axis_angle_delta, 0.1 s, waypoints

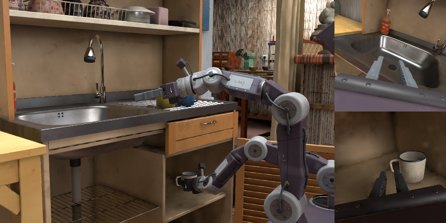R 730 -124 64, 91 -35 -24, -33 -94 9, 22. L 530 339 524, 88 41 -24, 42 -91 0, 38. Camera -413 1211 651, 68 -72 -14, -73 -68 1

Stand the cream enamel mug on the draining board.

right position: 1.9 -0.8 -0.6
left position: 0.0 0.0 0.1; rotation: -0.12 0.08 -0.99 0.8
